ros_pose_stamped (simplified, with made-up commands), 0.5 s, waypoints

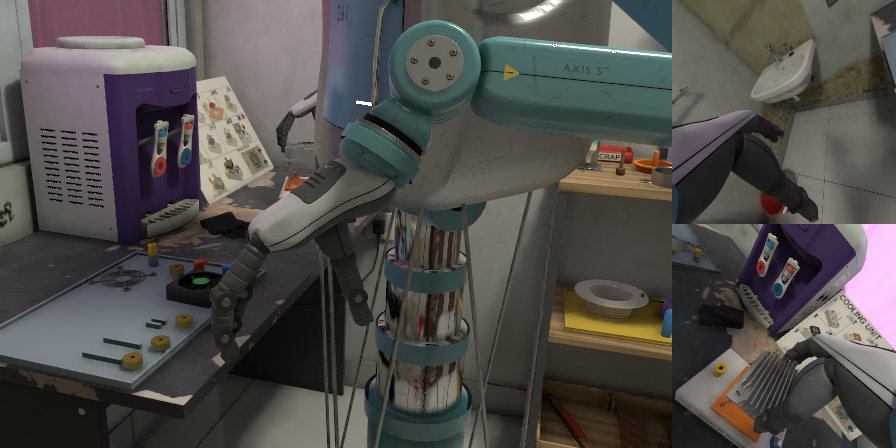R -68 -634 856, 0 1 -100, 90 -43 0, 84, tips 16 -2 124, 24 97 125, 6 96 125. L 350 340 921, 0 0 -100, -100 0 0, 96, tips 15 12 123, 21 -106 124, 4 -106 125. Base. Camera 533 788 1163, -41 -86 -31, -90 43 2
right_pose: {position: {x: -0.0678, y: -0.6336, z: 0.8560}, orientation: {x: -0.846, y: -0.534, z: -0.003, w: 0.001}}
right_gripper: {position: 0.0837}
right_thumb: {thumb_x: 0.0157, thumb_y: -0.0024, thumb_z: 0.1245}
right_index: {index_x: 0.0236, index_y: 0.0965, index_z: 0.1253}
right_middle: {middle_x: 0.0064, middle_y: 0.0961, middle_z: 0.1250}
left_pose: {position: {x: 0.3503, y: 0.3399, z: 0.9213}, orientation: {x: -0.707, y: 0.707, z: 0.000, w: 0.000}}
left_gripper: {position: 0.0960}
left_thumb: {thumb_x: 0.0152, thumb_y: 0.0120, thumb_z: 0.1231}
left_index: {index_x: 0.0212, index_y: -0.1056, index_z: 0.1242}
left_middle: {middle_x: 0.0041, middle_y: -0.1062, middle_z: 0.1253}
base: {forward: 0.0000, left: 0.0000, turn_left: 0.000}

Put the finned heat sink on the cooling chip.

right_pose: {position: {x: -0.0680, y: -0.6338, z: 0.8436}, orientation: {x: -0.846, y: -0.533, z: -0.003, w: 0.001}}
right_gripper: {position: 0.0687}
right_thumb: {thumb_x: 0.0170, thumb_y: 0.0257, thumb_z: 0.1245}
right_index: {index_x: 0.0227, index_y: 0.0806, index_z: 0.1264}
right_middle: {middle_x: 0.0062, middle_y: 0.0817, middle_z: 0.1242}
left_pose: {position: {x: 0.3503, y: 0.3400, z: 0.9213}, orientation: {x: -0.707, y: 0.707, z: 0.000, w: 0.000}}
base: {forward: -0.0001, left: 0.0001, turn_left: 0.000}
